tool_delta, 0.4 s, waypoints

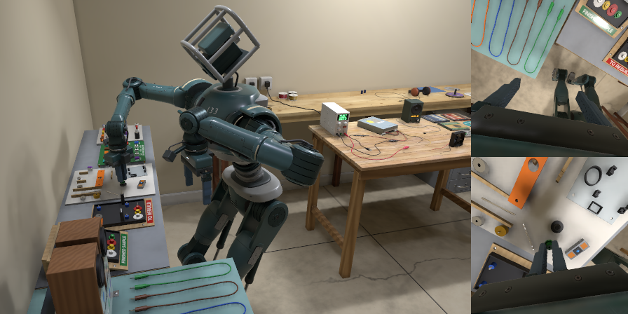R -449 695 1324, 0 100 1, 49 -1 87, 11. L -105 523 923, 0 100 0, -49 0 87, 110. Base. Camera 755, 0 41 91, 100 0 0

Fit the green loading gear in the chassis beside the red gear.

R398449497500500524497 L500500500500500500500 B500500500
